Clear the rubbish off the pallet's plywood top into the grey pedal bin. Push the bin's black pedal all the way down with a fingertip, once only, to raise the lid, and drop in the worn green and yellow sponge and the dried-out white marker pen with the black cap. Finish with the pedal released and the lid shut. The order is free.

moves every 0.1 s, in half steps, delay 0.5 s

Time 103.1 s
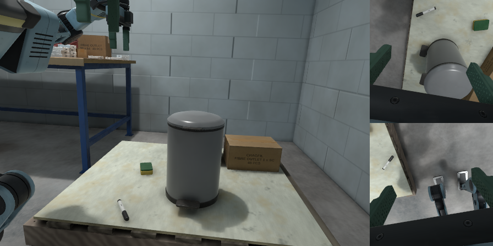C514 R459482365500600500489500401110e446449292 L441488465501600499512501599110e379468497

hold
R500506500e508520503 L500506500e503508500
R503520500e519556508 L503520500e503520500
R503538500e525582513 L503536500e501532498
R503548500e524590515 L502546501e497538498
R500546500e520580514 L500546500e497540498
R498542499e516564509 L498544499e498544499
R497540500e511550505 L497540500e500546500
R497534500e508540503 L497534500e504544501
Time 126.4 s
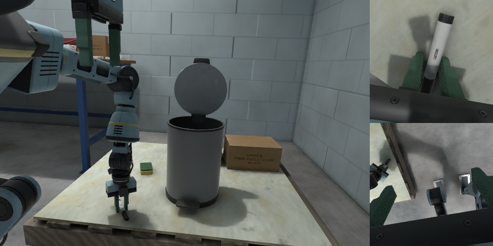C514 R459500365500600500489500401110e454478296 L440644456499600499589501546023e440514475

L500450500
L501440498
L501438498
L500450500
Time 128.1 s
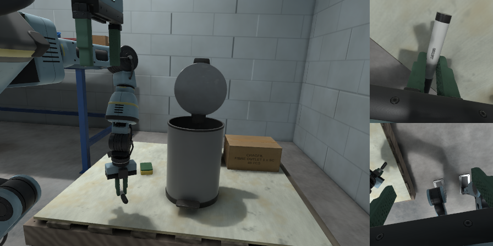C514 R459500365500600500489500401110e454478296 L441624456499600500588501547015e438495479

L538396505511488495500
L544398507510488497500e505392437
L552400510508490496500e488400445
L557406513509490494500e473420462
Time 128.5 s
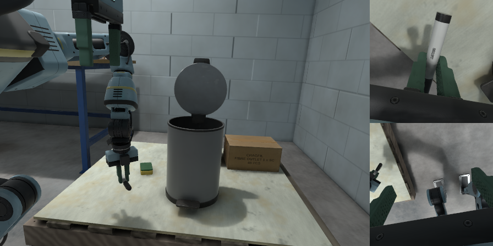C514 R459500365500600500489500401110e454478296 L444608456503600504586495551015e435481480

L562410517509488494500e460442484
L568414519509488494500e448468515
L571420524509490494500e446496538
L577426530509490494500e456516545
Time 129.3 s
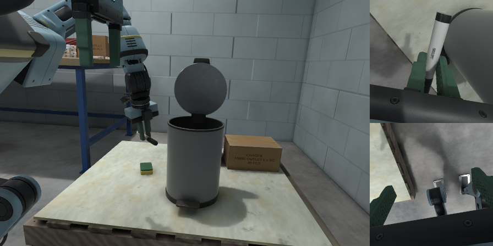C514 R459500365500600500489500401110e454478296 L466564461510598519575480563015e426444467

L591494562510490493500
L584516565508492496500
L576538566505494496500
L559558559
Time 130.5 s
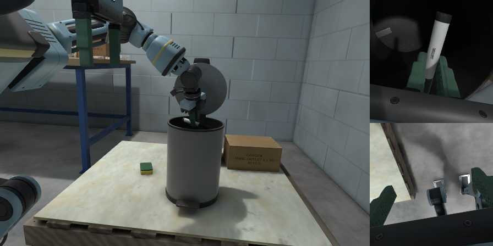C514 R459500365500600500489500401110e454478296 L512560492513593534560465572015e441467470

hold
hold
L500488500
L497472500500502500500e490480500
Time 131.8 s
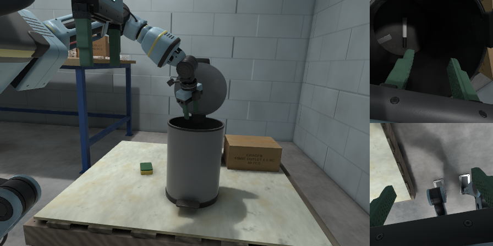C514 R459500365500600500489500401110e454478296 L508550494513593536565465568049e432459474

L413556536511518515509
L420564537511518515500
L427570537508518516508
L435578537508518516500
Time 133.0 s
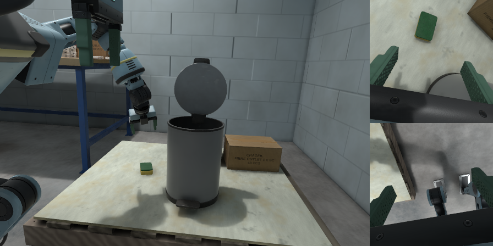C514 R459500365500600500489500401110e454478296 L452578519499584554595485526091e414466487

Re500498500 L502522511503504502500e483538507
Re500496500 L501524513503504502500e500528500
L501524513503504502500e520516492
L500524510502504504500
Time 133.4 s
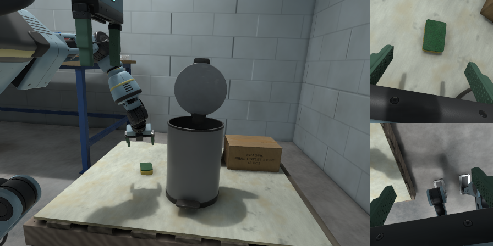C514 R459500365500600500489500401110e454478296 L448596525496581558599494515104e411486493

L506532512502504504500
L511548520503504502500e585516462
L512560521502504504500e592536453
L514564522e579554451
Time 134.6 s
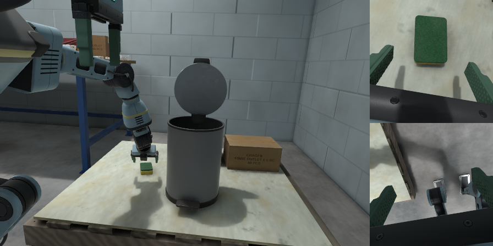C514 R459500365500600500489500401110e454477296 L453626537497578562600500505104e434512480

L498490503
L494478505
L486458510
L481442513
L476432517
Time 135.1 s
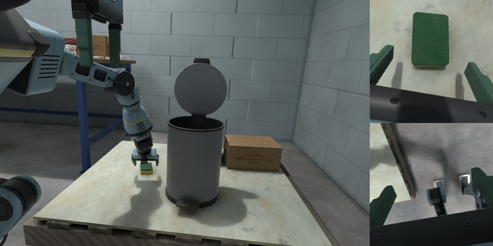C514 R459500365500600500489500401110e454477296 L453630538497578562600500505104e435517478

L475428519e428432550
L478438514e414454549
L483454510e407480542
L485460511e400500537
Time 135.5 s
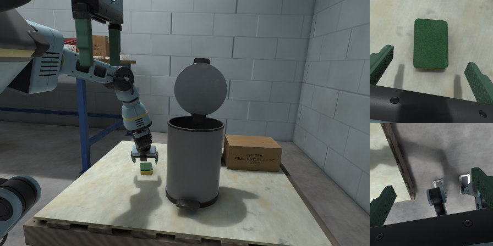C514 R459500365500600500489500401110e454477296 L451625539497578563600500505104e433511481

L486466510e389524529
L490476503e385550517
L491482506e412552506
Le463528501
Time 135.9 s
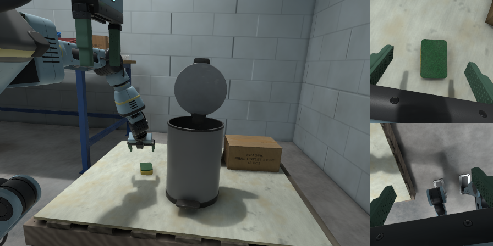C514 R459500365500600500489500401110e454477296 L447611543497578562600500505104e418498491

hold
L499500502500500500500
hold
hold
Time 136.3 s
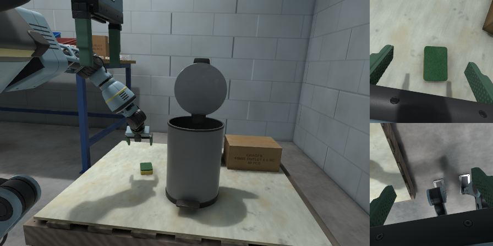C514 R459500365500600500489500401110e454477296 L444602544497578562600500505104e395503497

hold
L499500502500498500500
L497504505e498506499
L491506509500498500500e496510499
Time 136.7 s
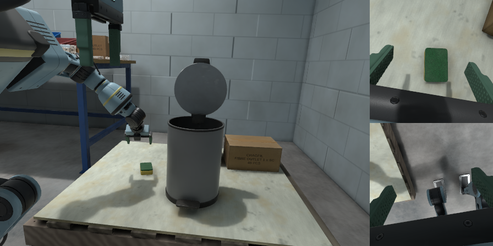C514 R459500365500600500489500401110e454477296 L444601545497578563600500505104e390506497

L487510511500496500500e491516499
L487514511503496500500e492520497
L486518512503496500500e495522497
L485524511500496500500e493524495
L485530507500496500500
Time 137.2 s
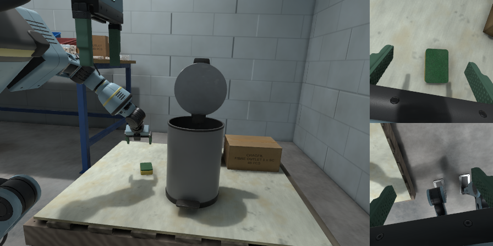C514 R459500365500600500489500401110e454477296 L443601545497578563600500506104e390506497

L490532503500496500500
L493536500e500536490
L499540494500498500500e508536489
L505542489500500500500e509536487
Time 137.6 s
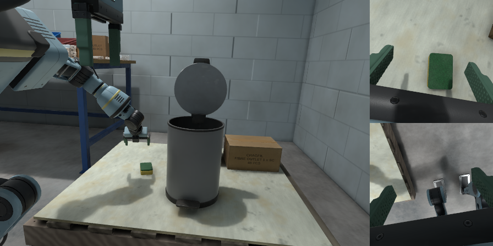C514 R459500365500600500489500401110e454477296 L440605548494577563600499509104e388510496

L512542484e516536487
L517540480499502502500e518536486
L525536479497504500500e520534485
L529534476498506499500e520530485
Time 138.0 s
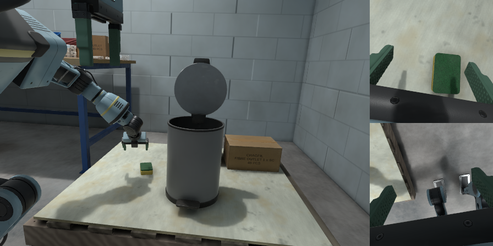C514 R459500365500600500489500401110e454477296 L438611549493577563599500512104e387518494

L532528479500506500500e523526485
L531524478500506500500e522524486
L531518480e524520487
L527514482500504500500e520516489
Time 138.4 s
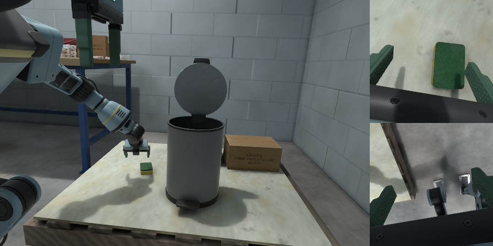C514 R459500365500600500489500401110e454477296 L441621545493578562599500511104e391526491

L524510487500504500500e516510492
L517508490500504500500
hold
L501502498
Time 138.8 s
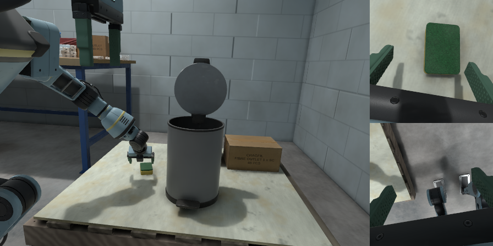C514 R459500365500600500489500401110e454477296 L447627541495578563600500507104e396532488

L500500500
hold
hold
L499506504
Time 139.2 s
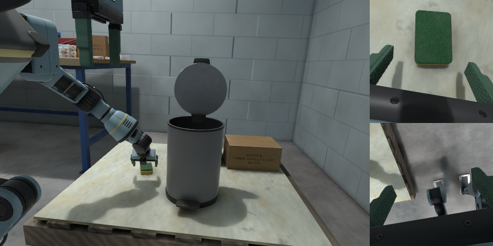C514 R459500365500600500489500401110e454477296 L452629538497578563600500505104e399535486

L499514512
L499524522
L501532530
L500536532
L499536529
L499528522
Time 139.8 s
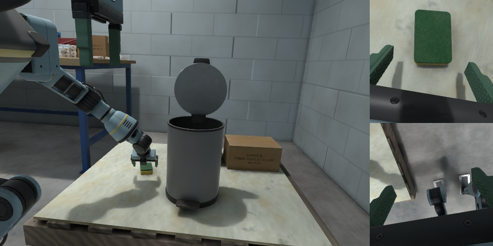C514 R459500365500600500489500401110e454477296 L452630539497578563600500505104e400536485

L499518512
hold
L499502502
L500500503
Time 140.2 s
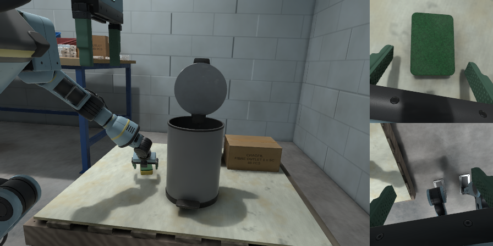C514 R459500365500600500489500401110e454477296 L452635544497578563600500505104e404542480

L502500501500498500460
L501500498500498500460
L500500500500500500460
L500500500500500500460
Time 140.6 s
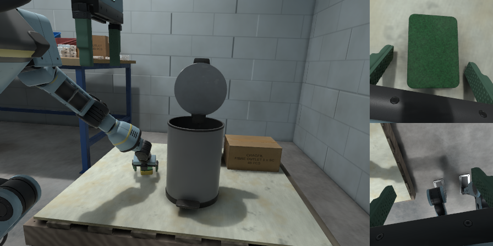C514 R459500365500600500489500401110e454477296 L451640548497578563600500505104e411547474

L500500500500500500469
hold
hold
hold
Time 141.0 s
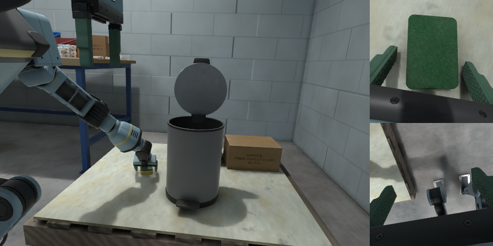C514 R459500365500600500489500401110e454477296 L452640548497578563600500505094e411547473

L500500500
L500492500
L498480499
L499458494
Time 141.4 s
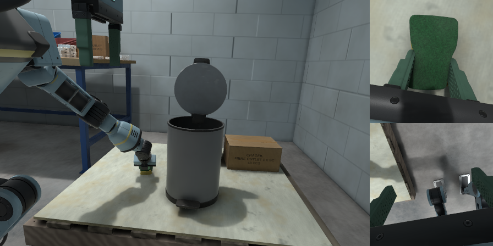C514 R459500365500600500489500401110e454477296 L452640548497578563600500505044e411547473

L502440487
L503436478
L502440470
L502456472
L501472481
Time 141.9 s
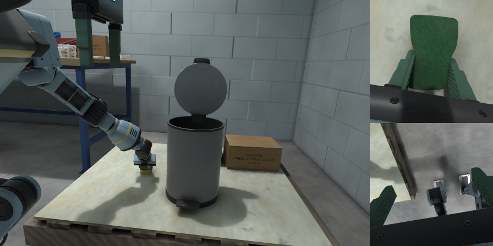C514 R459500365500600500489500401110e454477296 L452639548497578563600500505044e408545476

L500488490
hold
hold
L500488500500498497500
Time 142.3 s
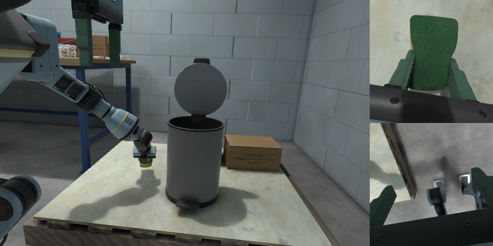C514 R459500365500600500489500401110e454477296 L452625543497578563600500505044e399533487

L501470498498498496500
L501442498495496494500
L505420496491494491500
L509404491489492487500
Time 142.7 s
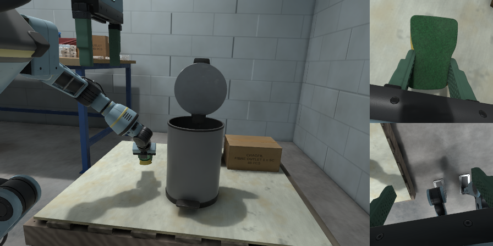C514 R459500365500600500489500401110e454477296 L452622540497578563600500505044e398529489

L513396485488492486500
L517392480486492488500
L519394477488490489500e529364486
L520396475488490489500e511386481
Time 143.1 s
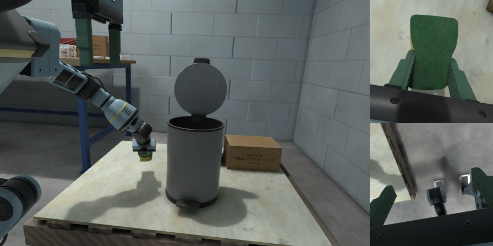C514 R459500365500600500489500401110e454477296 L452615540498579561600497507044e397521492

L524398473486490488500
L528398468486490488500
L533400464488492486500
L538402461488492486500
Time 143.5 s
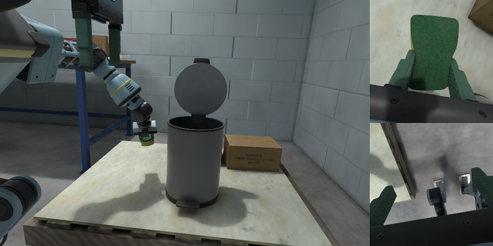C514 R459500365500600500489500401110e454477296 L454596537502583556599490512044e403490496

L543408457488490489500
L551414453488490489500
L555422446489492487500
L564432440488492486500
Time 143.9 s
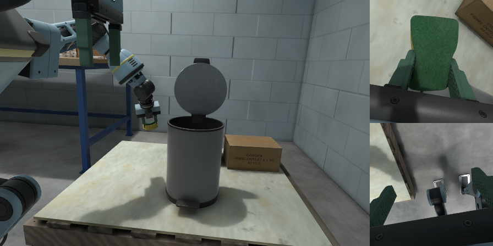C514 R459500365500600500489500401110e454477296 L459573532506587548596482520044e404467491

L571444438486492488500
L578464435488490489500
L582482433489490487500e549508490
L585506435489492487500e562512485
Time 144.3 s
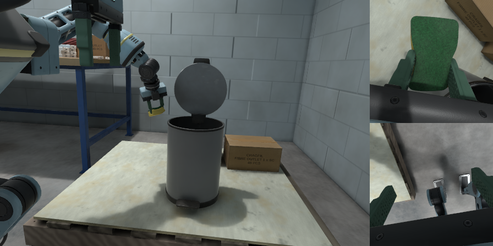C514 R459500365500600500489500401110e454477296 L469550521512591540592474530044e401456487

L586526441489492487500e570516481
L580548449493494490500
L572564460496496492500
L559576476
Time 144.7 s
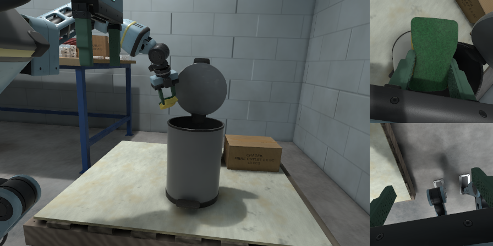C514 R459500365500600500489500401110e454477296 L484538507518592533587469538044e405455485

L546576491
L527558500
L514536505501502498535
L507516505
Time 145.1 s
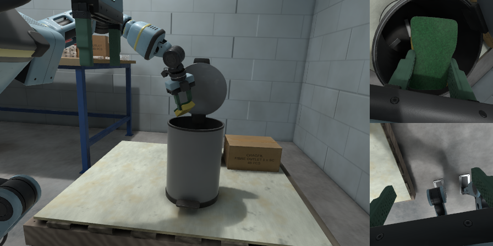C514 R459500365500600500489500401110e454477296 L503543494524593528582465546044e420458481

hold
hold
hold
hold
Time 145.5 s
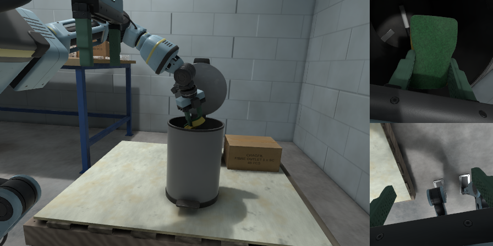C514 R459500365500600500489500401110e454477296 L513558491525593527581465547044e434466476

hold
hold
hold
hold
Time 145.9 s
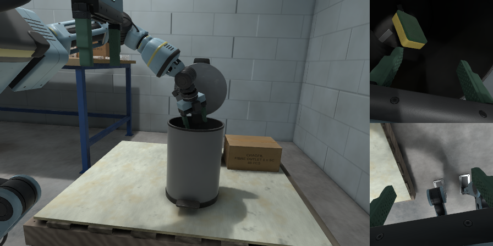C514 R459500365500600500489500401110e454477296 L514560491526593528581464546079e435468476

L497488498
L491474496500500500485
L483448496498500499500
L473428496498500499473e454460514
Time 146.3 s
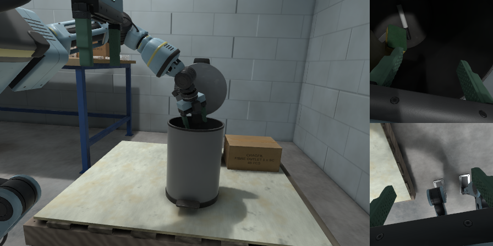C514 R459500365500600500489500401110e454477296 L514560491526593528581464546079e435468476

L464414502498500499500e437458519
L457408509497502498482e427464524
L454408516
L457408523498502499482
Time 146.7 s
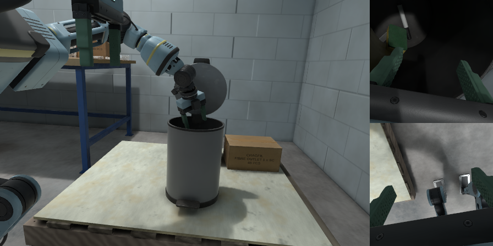C514 R459500365500600500489500401110e454477296 L513557491526593528581464546075e433466477

L458408532498502499500
L459410540498500499482
L464412548497500498500e445488508
L471414555
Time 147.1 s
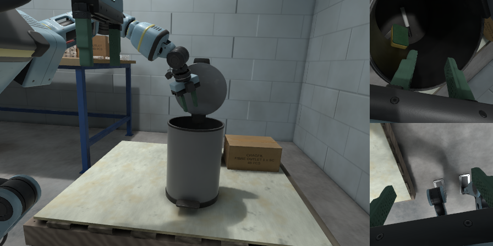C514 R459500365500600500489500401110e454477296 L506539491528592526581463546034e420458481

L479416564498502499500
L490422569498502499500
L503430578498500499500
L515438582500500497500
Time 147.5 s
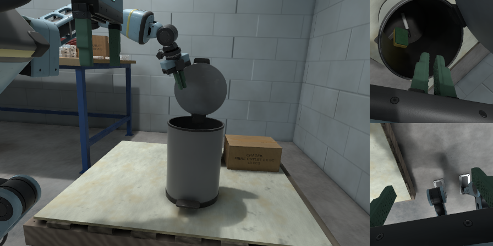C514 R459500365500600500489500401110e454477296 L496519498530592524580462546002e404454485

L526456577
L532470569500500500500
L532480552
L525490535
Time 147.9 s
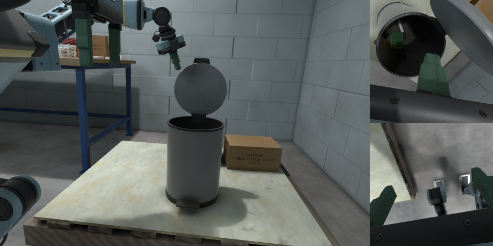C514 R459500365500600500489500401110e454477296 L491503509532592522580461546000e398454486

L518504520
L517518514
L521532512
L525544513
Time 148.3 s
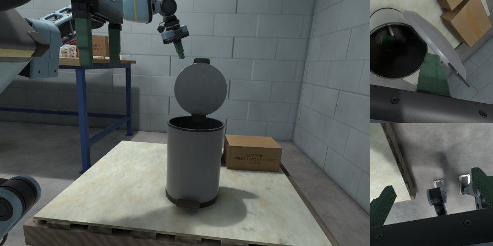C514 R459500365500600500489500401110e454477296 L496490528533592521580461546000e410455483

L525546506
L523544492
L512530469
L500522451e459478510
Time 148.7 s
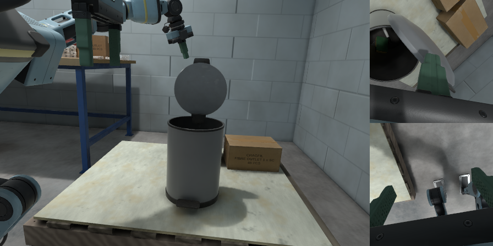C514 R459500365500600500489500401110e454477296 L500490533532592521580461545000e420457480

L496520443
L496518440
L494516442
L493512444
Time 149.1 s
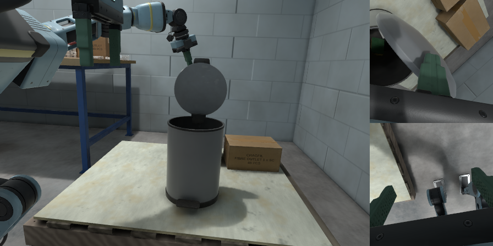C514 R459500365500600500489500401110e454477296 L506500534533592521580461545000e424461480

L493508451
L493502461
L491494474
L490486486500500500528e485486497
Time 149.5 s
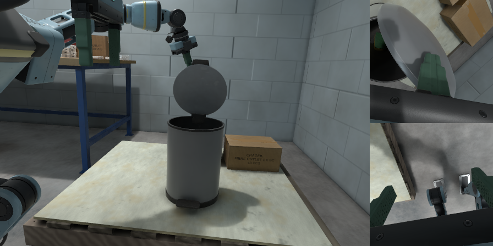C514 R459500365500600500489500401110e454477296 L505502522533592522580461545000e416456482

L480470486e478482497
L469456481500500500540e468478497
L459444476500500500533e456476496
L450440470500500500540e449474496
